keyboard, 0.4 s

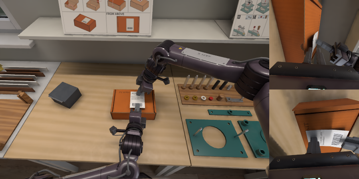R 22 553 421, -34 94 1, -1 1 -100, 0. L 14 547 327, 12 31 95, 0 -95 31, 13. Base. Head 0 51. Camera 649, 0 78 63, 100 0 0

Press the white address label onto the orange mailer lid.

L> a22 r21 s30 z12
